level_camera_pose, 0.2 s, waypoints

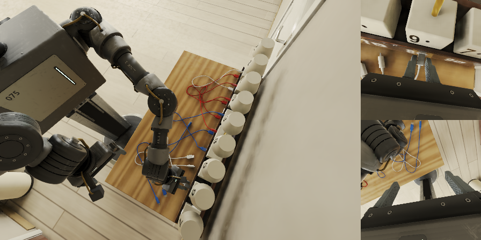R -252 518 37, 0 100 0, -67 0 -74, 110. L -12 841 -29, 55 79 -27, -45 0 -90, 21. Camera 1728, -4 94 34, 100 4 0
R437630259500600500433500426110 L497710243555579473455500410021

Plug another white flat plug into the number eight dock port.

L497710243555579473455500410027
